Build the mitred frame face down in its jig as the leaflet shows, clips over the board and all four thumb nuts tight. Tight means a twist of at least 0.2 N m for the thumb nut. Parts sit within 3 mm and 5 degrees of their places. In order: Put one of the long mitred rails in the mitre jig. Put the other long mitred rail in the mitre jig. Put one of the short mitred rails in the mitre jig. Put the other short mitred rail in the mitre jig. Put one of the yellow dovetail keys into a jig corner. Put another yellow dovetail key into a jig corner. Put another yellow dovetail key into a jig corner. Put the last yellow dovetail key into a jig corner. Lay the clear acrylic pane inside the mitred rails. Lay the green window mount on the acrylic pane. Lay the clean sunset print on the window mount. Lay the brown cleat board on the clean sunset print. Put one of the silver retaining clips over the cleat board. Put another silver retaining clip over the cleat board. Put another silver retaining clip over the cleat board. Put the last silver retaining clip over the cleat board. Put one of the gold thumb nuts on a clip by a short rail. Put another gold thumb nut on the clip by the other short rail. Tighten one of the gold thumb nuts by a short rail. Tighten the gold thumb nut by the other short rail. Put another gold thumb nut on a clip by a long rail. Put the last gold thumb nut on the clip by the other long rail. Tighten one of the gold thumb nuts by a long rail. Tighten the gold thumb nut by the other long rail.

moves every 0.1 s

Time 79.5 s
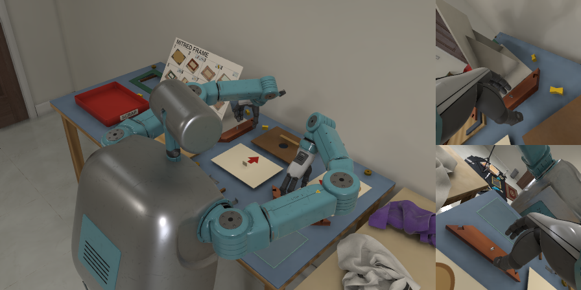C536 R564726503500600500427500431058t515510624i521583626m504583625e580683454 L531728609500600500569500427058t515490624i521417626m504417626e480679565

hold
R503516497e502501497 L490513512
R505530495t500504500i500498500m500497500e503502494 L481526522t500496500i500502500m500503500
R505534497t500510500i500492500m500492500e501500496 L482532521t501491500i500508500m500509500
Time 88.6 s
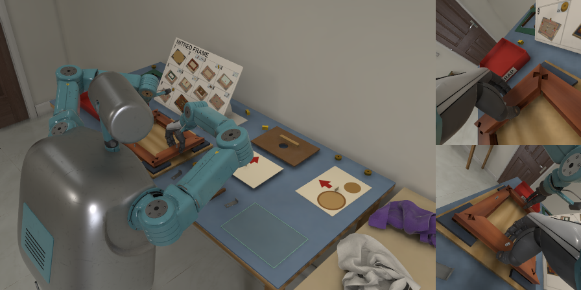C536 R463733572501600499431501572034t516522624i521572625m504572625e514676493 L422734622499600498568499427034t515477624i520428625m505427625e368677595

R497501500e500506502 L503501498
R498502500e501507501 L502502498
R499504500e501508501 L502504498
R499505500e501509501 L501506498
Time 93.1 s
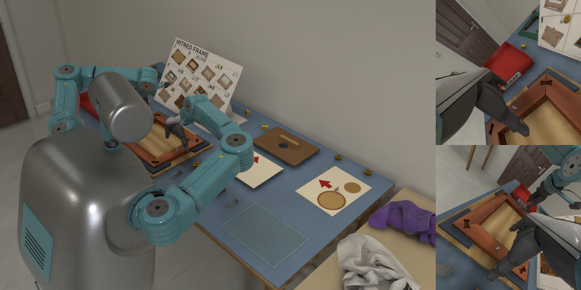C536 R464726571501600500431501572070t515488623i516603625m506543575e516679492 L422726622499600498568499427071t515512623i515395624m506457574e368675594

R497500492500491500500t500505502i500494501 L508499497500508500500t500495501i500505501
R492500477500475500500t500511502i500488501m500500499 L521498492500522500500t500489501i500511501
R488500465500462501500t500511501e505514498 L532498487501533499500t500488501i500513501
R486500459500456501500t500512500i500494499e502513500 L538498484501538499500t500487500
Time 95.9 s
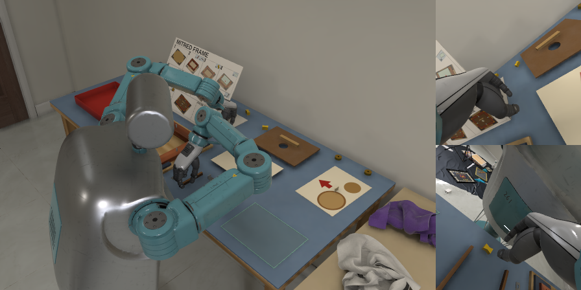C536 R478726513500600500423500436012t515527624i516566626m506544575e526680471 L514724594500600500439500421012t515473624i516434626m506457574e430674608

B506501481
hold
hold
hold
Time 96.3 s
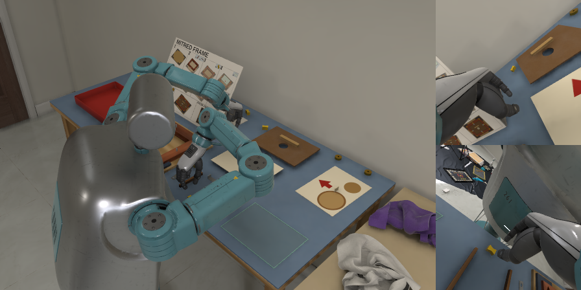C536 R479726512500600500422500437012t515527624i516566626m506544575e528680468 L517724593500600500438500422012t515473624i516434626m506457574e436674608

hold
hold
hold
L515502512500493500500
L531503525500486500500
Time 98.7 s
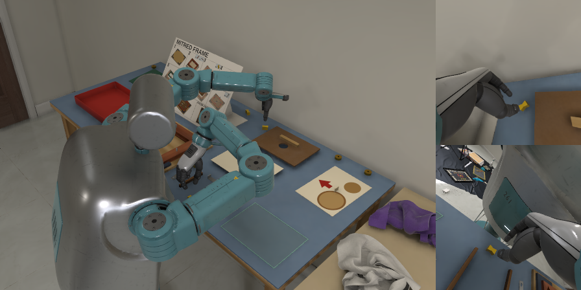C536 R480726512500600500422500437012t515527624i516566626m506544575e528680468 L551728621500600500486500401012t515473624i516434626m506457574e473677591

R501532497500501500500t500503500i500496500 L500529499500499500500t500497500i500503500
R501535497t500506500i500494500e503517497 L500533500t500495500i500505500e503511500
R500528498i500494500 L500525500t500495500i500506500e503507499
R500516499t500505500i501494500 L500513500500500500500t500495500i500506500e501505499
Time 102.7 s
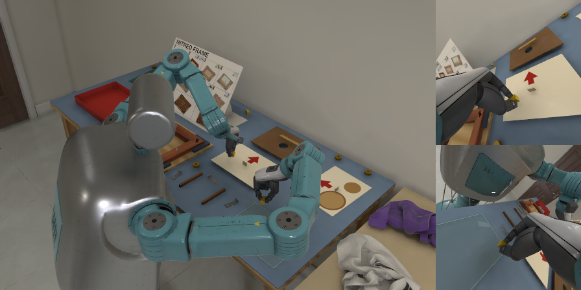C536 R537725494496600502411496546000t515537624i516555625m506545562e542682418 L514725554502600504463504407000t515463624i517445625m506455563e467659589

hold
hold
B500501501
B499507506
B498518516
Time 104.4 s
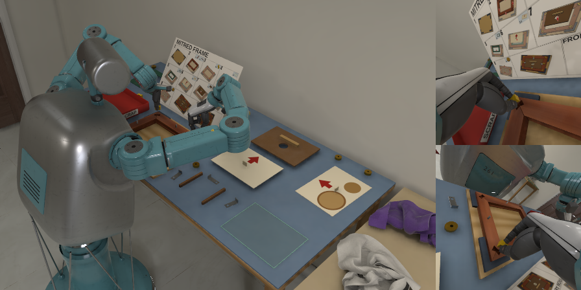C536 R482725588496600500401496509000t515537624i516555625m506545562e515682518 L438726635500600504500504400000t515463624i517445625m506455563e383659649

L501499498501500501500
hold
Lt503487496i502511496
hold
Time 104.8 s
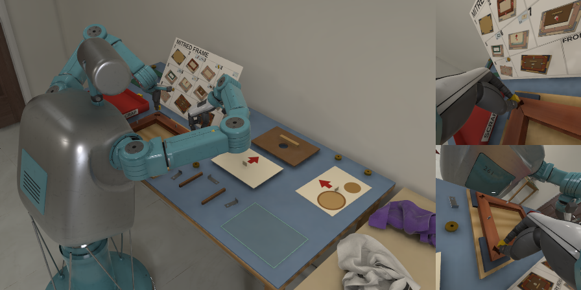C536 R483725587496600501401496509000t515537624i516555625m506545562e515682519 L438725635500600505500505400000t516463624i517445625m506455563e383659649

L500500500
hold
hold
R498511503 L497511503
R496520506 L495520505
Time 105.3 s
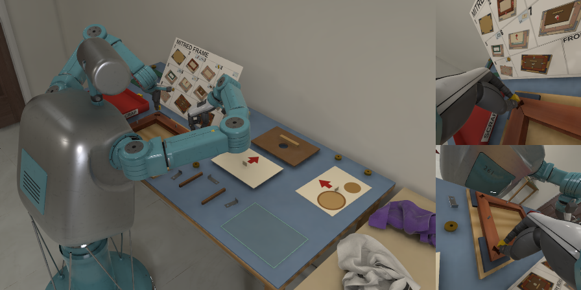C536 R482727588496600501401496509000t515537624i516555625m506545562e515683519 L438727635499600505500505400000t516463624i517445625m506455563e383660650

R497517505 L496517505
L498506502500500499500
hold
hold
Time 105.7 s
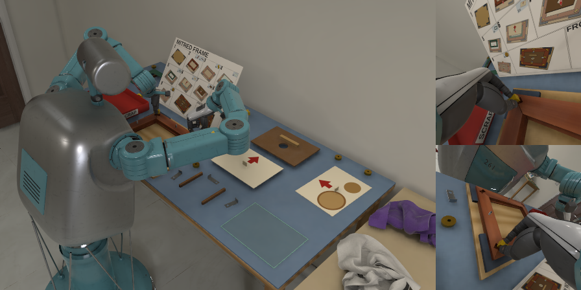C536 R481731589496600501401496509000t515537624i516555625m506545562e515685520 L436731636500600505500505400000t516463624i517445625m506455563e382662651

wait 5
L501500500
hold
hold
hold
R500502499500499501500 L500503499
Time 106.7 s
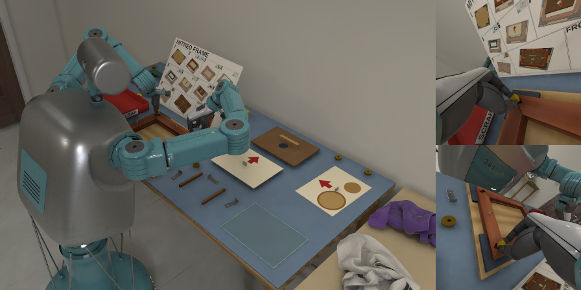C536 R481731589496600501401496509000t515537624i516555625m506545562e515685520 L437731636500600505500505400000t516463624i517445625m506455563e382662651

R500505499501498501500 L500505498501499499500
R501506499 L500506499
R500504500 L500505500
R500503500 L499504500
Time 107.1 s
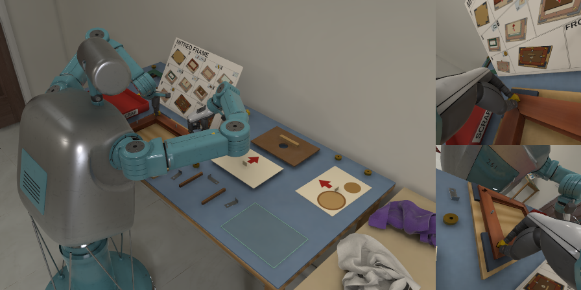C536 R482733589495600501400495508000t515537624i516555625m506545562e515686520 L437733636501600506501506400000t516463624i517445625m506455563e383663651

R500503500 L500503500
R500503500 L500503500
R500503500 L500503500
hold
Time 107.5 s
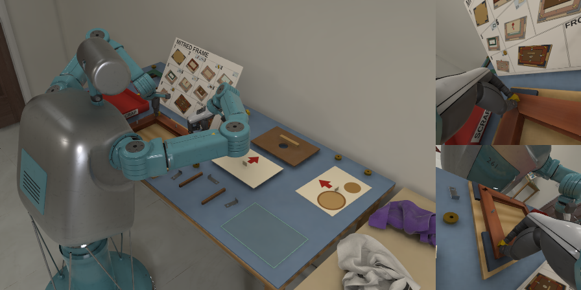C536 R481734589495600502400495508000t515537624i516555625m506545562e515687520 L437734636501600506501506400000t516462624i517444626m506455563e384664651

hold
R500501500t501506498i501494498 L500502500t501494498i500507498
R500500500t500499500i500499500 L500500500t500501500i500501500
Ri500501500 Li500499500
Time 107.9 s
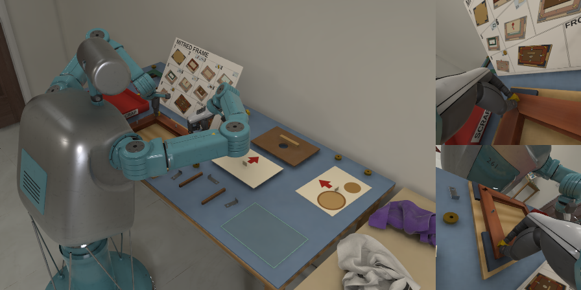C536 R481734589495600501400495508000t515536624i516556626m506545562e515687520 L437734636501600506501506400000t516463624i517443626m506455563e383664651

Rt500498500i500501500 Lt500502500i501499499
Rt500498500i500502500 Lt500502500i500498499
Rt500497500i499503500 Lt500503500i500498500
R500500500t500495500i499506499m500499504 Lt500506500i499495500m500501504
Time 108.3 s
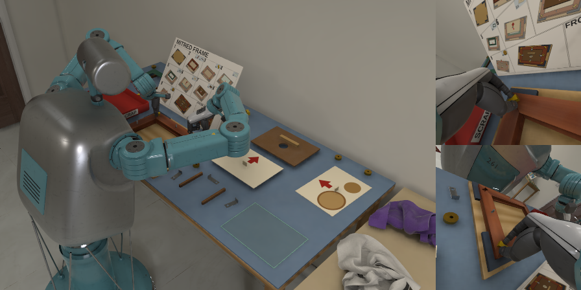C536 R481734589495600501400495508003t515534624i516559626m506545563e515687520 L437734636501600506501506400002t516465624i517440625m506455563e384664651

Rt500494501i499505500 Lt500507500i499496500
Rt500494500m500499508 Lt499507501m500501508
Rm500500505 Lt499506501i499499500
Rt500496500m500500504
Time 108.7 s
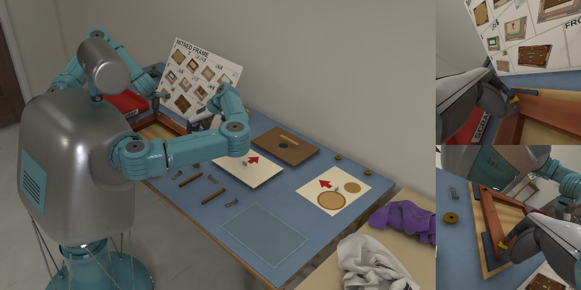C536 R481734589495600501400495508011t515528624i515563626m507544570e515687520 L437733636501600506501506400009t515471624i516437625m506457571e384664651

R500499500m500500502 L500499500m500500502
R500495500t500499501m500500502 L500496500m500500502
R500494500t500504501i501494500m500500503 L500495500t500495500i500505500m500500503
Rt500505500
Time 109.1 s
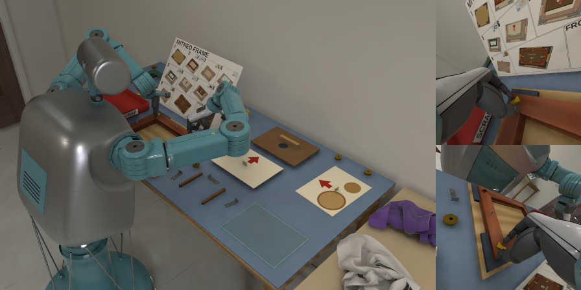C536 R481732589495600501400495508009t515528625i516561626m507544573e515686520 L437732636501600506501506400008t515471625i516439626m506457573e383663651

Rt500507500i500494500 Lt500494500i500505500
Rt500506500i500494500 Lt500495500i501505500
Rt500505500i501494500 Lt500495500i501505500
Rt500506499i501494499 Lt500495500i501505500
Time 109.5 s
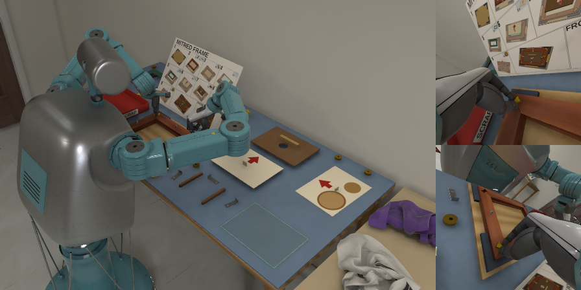C536 R481732589495600501400495508000t515535625i516554626m507544574e515686520 L437732636501600506501506400000t515464625i516445626m506457574e383663651

Rt500506500 Lt500495500i500505500
Rt500505500 Lt500495500
R500501500t500504500 L500502500t500495500
R500504500t500503499i500497499 L500505500t500497499i501504499
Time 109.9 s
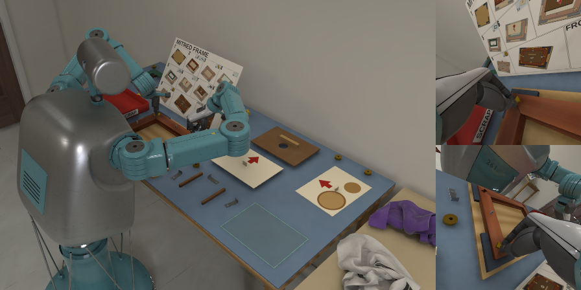C536 R481732589495600501400495508000t515540625i517552626m507544574e515686520 L437733636501600506501506400000t515460625i516447626m506457574e383663651

R500506500t500507498i501492498m500500499 L500506500t501492497i502509497m500500498
Rt501511496i502488496m500500497 Lt501488495i502514495m500500497
Rt502513495i503486495 Lt501486495i502515494m500500497
Rt502514495m500500497 Lm500500497
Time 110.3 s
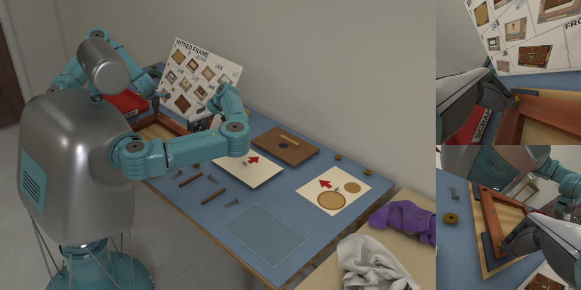C536 R481733589495600502400495508000t515541624i519550625m507544571e515687520 L437733636501600506501506400000t515459624i517450625m506457571e383664651

Rm500500497 Lm500500497
R500501500t500508498i498494498m500500497 Lm500500497
R500499500t500507498i497496498m500500497 L500500500m500500497
R500496500e500494500 L500496500
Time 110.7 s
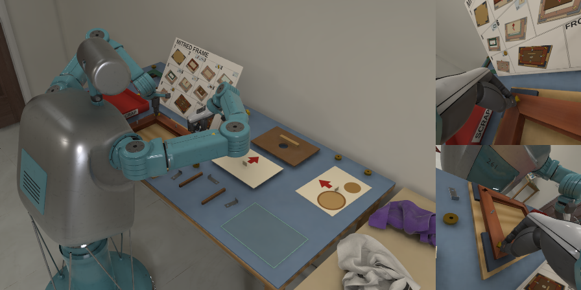C536 R481733589495600501400495508000t515540625i517551625m507544567e515687520 L437733636501600506501506400000t515459624i517449625m506457568e383664651

R500490500t501503499i500499500m500500501 L500490500t501493497i501508497m500500501e496491498
R502485498500501500500t501501500i500501500m500500505 L498486502500503500500t501497499i501502499m500500504
R514489489500508500500t501493500i499508500m500500506 L493489514500517500500t501507500i499489501m500500506
R528496479500515500500t500487500i498513500m500500505 L486496528499533501500t500513500i498484500m500500505
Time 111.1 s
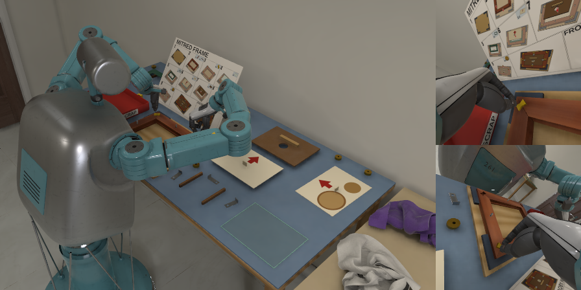C536 R485729586495600502401495515000t515538625i516555625m507544572e516684517 L435729640501600505485505401000t515462624i516445626m506457572e377661652

R541499470500521500500t500483500i498518500 L482499535499543501500t500518500i498480500
R547499464500525500500t500485500i499515500e507499442 L481499536499546501500i499487499e405529504
R548499464499526500500e503497444 L482499535499544501500i500493500e415531495
R545499466499524500500e499499451 L483499533499542500500e432530488
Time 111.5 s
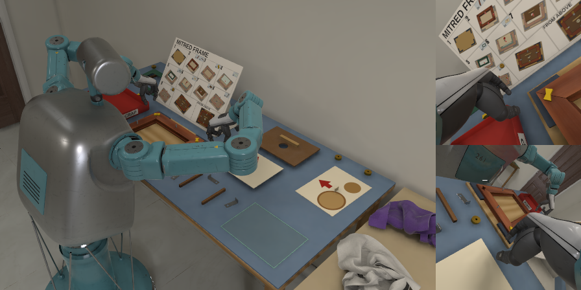C536 R504728572496600503412495548022t515521625i515572626m507544574e519684495 L427729654502600502430503429020t515478624i515429625m506457574e341672654

R542500468499522500500e496501456 L484499531499539500500
R540499470500521500500 L485499530500537500500
R539499470499520500500 L485499528500536501500
R539500471499520500500 L486500529500536501500
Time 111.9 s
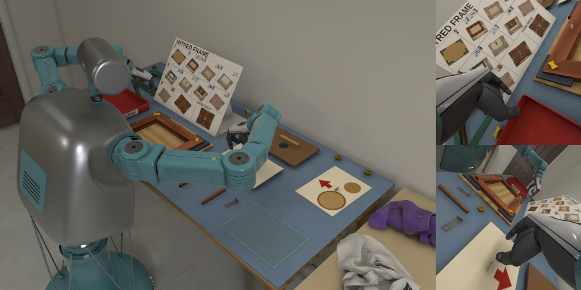C536 R521728559496600504431495572023t515520625i515573626m507544574e517685478 L421728666501600500403501474021t515478624i515428626m506457574e326681650

R539500471499521499500 L486499529500536501500
R541500469499522499500 L485499530501538501500
R545499466500524500500 L484499532501541501500
R549499464500525500500 L485500532500542500500e533502514
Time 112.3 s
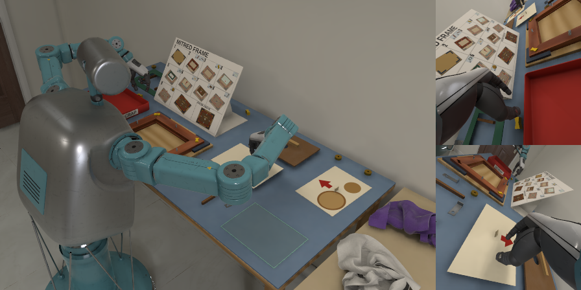C536 R539728545498600504458495591023t515520625i515573626m507544574e513686467 L414728679500600500404500528021t515478624i515428626m506457574e330681652

R550499462499526500500e491498480 L487499529500539500500e538503514
R551499462499527500500 L490500522500531500500e535499511
R551498461500528499500 L494499511501517500500
R551500461500528500500
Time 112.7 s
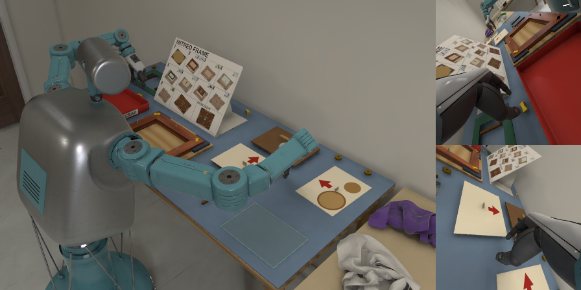C536 R560727529499600504496496600023t515520625i515573626m507544574e510686460 L411728687501600500420501560021t515478624i515428626m506457574e342681656

R552500461499527500500
R551499462499527500500 L500500500500500501500
R551499462499527499500
R547499465499525499500
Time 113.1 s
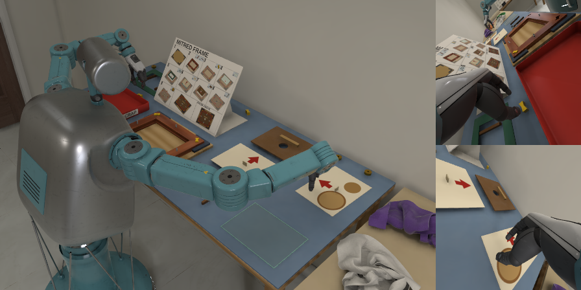C536 R582727513500600504534496594023t515520625i515573626m507544574e510686461 L411728687500600500420500560021t515478624i515428626m506457574e343681656

R537500473499520499500
R525500482499514500500
R513500492
R504500498500502499500
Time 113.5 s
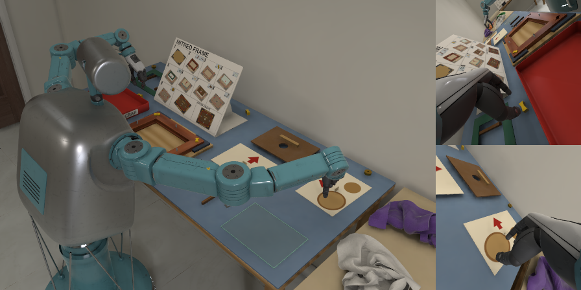C536 R591727507501600503550497587023t515520625i515573626m507544574e513686465 L411728687500600500420500560021t515478624i515428626m506457574e343681656

hold
hold
hold
L500515501
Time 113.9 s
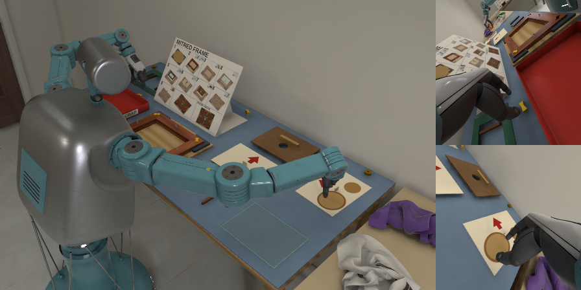C536 R591727507501600503550497587023t515520625i515573626m507544574e512686465 L411728687500600500420500560021t515478624i515428626m506457574e343681656

L499529502t500497500i500503500
L498533502t500495500i500506500
L499526501
L500514500t500496500i500506500
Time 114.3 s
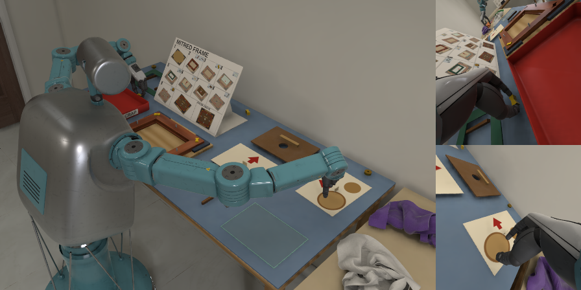C536 R590727507501600503550497587023t515520625i515573626m507544574e512686465 L410740687500600500420500560014t515474624i515433626m506457574e343685657

Lt500497500
Lt500497501
Lt500501500
Lt500496499i500506498
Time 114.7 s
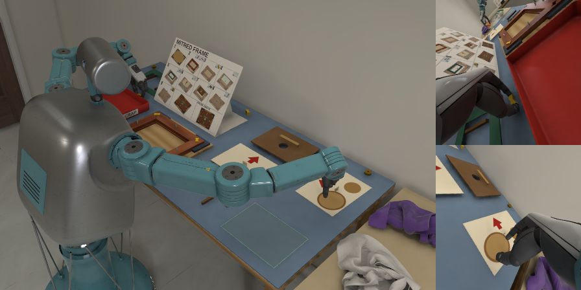C536 R591727507502600503550497587023t515520625i515573626m507544574e512686465 L410740687500600500420500560012t515473625i515435626m506457574e343685657

Lt500491497i501511496m500500497
Lt501487497i502513496
Lm500500497
Lt501487497m500500497
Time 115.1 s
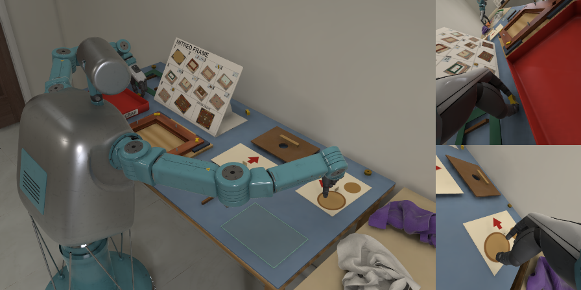C536 R591727507501600503550497587023t515520625i515573626m507544574e512686465 L410740687500600500420500560009t515472624i516438625m507457571e343685657

Lm500500497
Lm500500497
hold
Lm500500497
R499500494 L500498500
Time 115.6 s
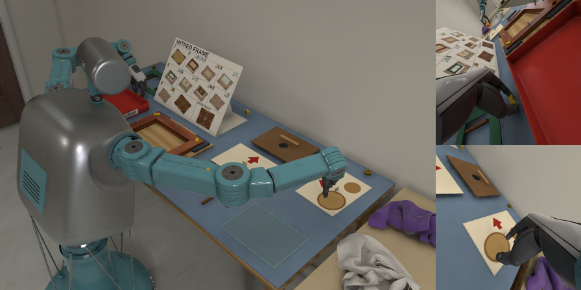C536 R590727507501600503550497587023t515520625i515573626m507544574e512686465 L410740687500600500420500560009t515471624i516438625m507457566e343685657

R497500482 L500493500
R495500474 L501480497m500499497
R494500474 L502464493
R496500481 L506462480501505500500e497486499
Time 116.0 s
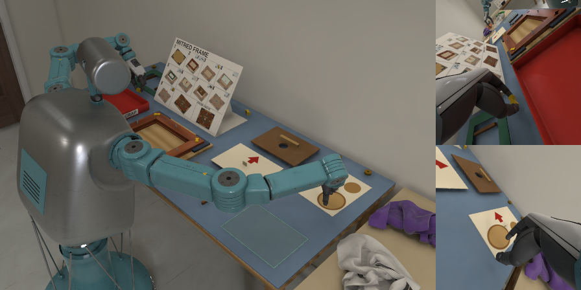C536 R589727497502600503550497587023t515520625i515573626m507544574e510686460 L411730685500600500420500560010t515471624i516438625m507456563e342683656

R498500491 L512475459500514501500e497489498
R500500498e500497499 L517489443500519501500e499493499
L519497438500520500500e502496500
L519499436499521500500e507496501
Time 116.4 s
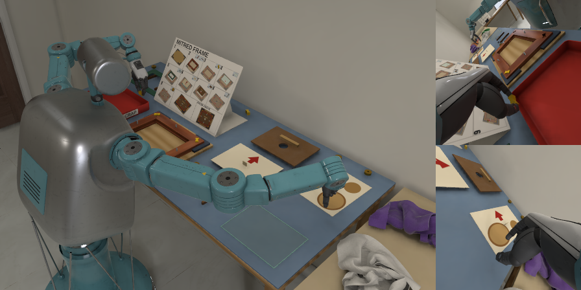C536 R588727496502600503550496587023t515520625i515573626m507544574e509686458 L418725663500600501439499579010t515471624i516438625m507456563e341680656

L519501436499521500500e514497503
L519501436499520500500e520496504
L519501436499520500500e525495504
L519500436499520500500e532491503
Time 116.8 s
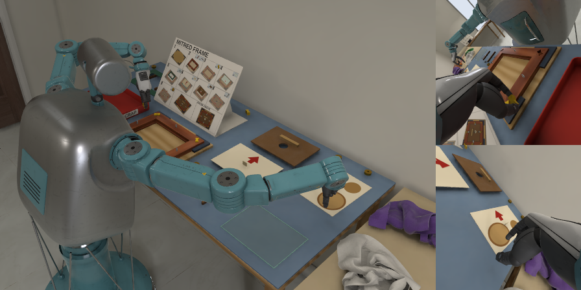C536 R588727496501600503550497587023t515520625i515573626m507544574e509686458 L426726636499600501464499593010t515471624i516438625m507456563e349678657

L520500436499520500500e538490502
L520501436499520500500e545491500
L520502436499520500500e549494498
L517500442499518499500e547496495
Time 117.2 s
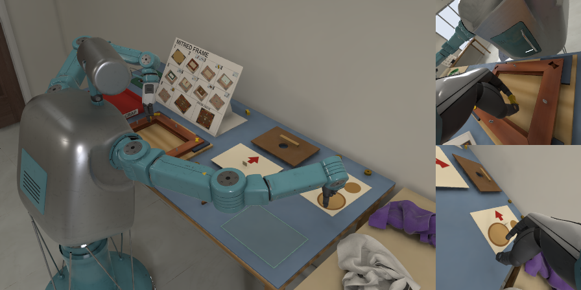C536 R588727496501600503550497587023t515520625i515573626m507544574e509686458 L434726610499600501492499600010t515471624i516438625m507456563e367674657

L513500454499515499500e540496493
L509500470499509499500
L504500486499504500500
L501500497
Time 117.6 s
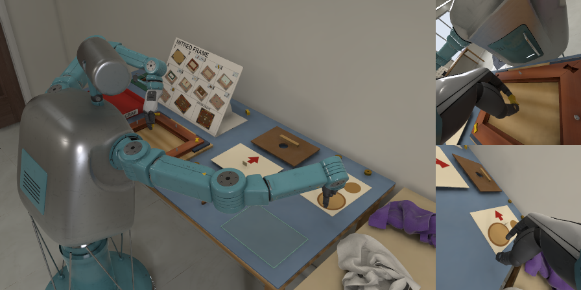C536 R588727496501600503550497587023t515520625i515573626m507544574e509686458 L437726599500600501504499600010t515471624i516438625m507456563e379672655

hold
hold
hold
B499499506
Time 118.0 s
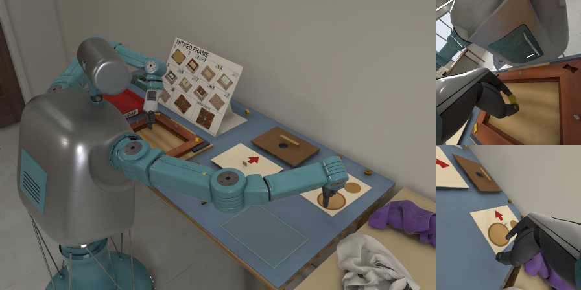C536 R588727496501600503550497587023t515520625i515573626m507544574e509686458 L437726599500600500504500600010t515471624i516438625m507456563e379672655

B498498516
B497496528
B496495539
B494494549
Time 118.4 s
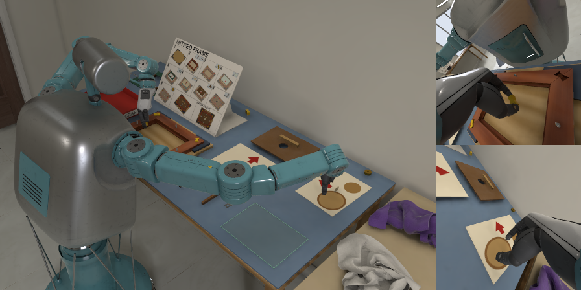C536 R590727514501600503541497591023t515520625i515573626m507544574e514686467 L429726602500600500494500600010t515471624i516438625m507456563e368672653

Lt502488496m500499500 B493493557
B493492564
B492491570
B491490575
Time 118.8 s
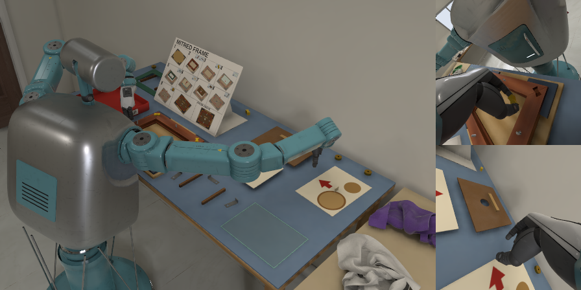C536 R586727551500600503522497598023t515520625i515573626m507544574e521686489 L411726606500600500474500597010t516471624i516437625m507455563e343672644

B491490577
B492490577
B492491576
B492491574
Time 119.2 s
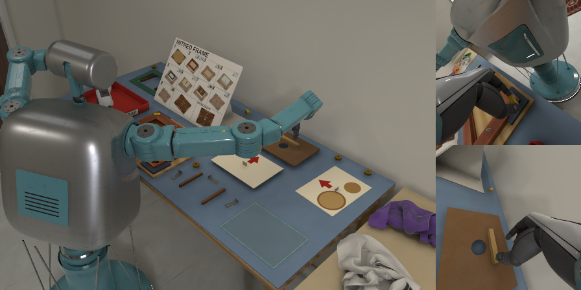C536 R573727593500600503498497600023t515520625i515573626m507544574e524686518 L390726605500600500452500588010t516471624i516437625m507455563e314673626

B492491569
B493492562
B494493554
B495494545
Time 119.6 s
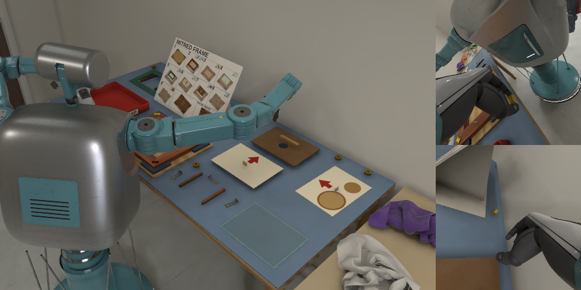C536 R556727623499600503480497598023t515520625i515573626m507544574e521686541 L374726601500600500437500578010t516471624i516437625m507455563e295672607

B496496536
B497498525
B498499513
hold
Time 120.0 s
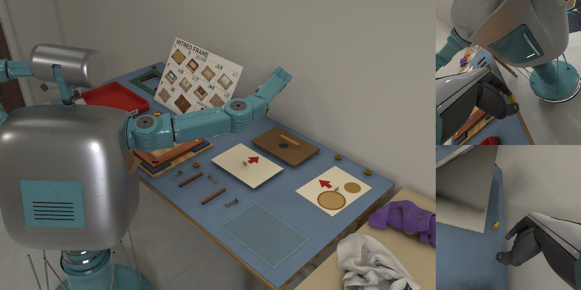C536 R549727633499600503474497597023t515520625i515573626m507544574e519686550 L368726599500600500432500573010t516471624i516437625m507455563e288673598

hold
hold
hold
hold
R492506510
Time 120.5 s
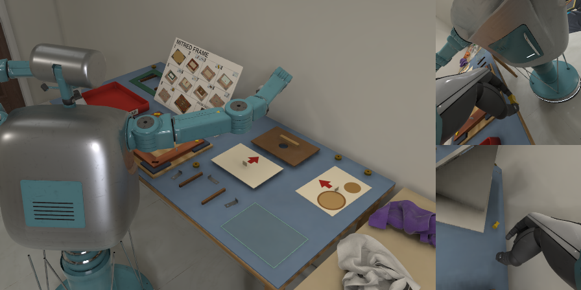C536 R549727632499600503474497597023t515520625i515573626m507544574e519686550 L368726599500600500432500574010t516471624i516437625m507455563e288672598

R484512521
R478515527
R479515527
R479516527
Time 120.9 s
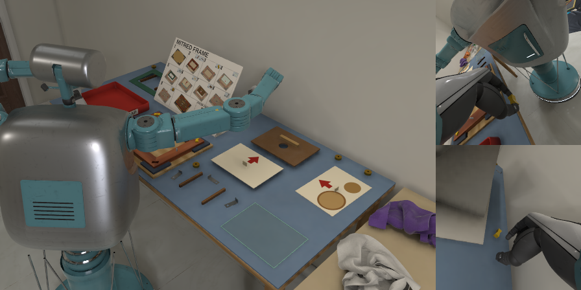C536 R541732642499600503474497597023t515520625i515573626m507544574e517687556 L368726599500600500432500574010t516471624i516437625m507455563e288672598

R481516526t500505500i500496500
R485517519t500507500i500494500
R491517511
R496511505t500506500i500494500
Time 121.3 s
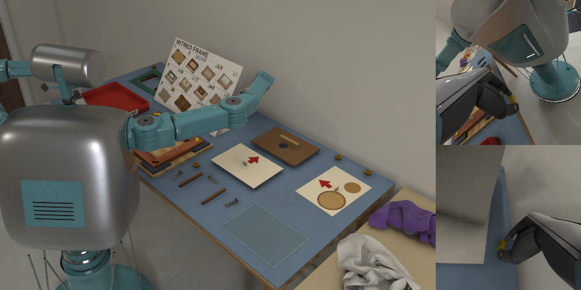C536 R535739650499600503474497597015t515526625i515568626m507544574e515689562 L368726599500600500432500574010t516471624i516437625m507455563e288672598

Rt500502499i500498499
Rt500506498i501493498m500500499
Rt501510497i502489497m500500497
Rt501513497i502487497
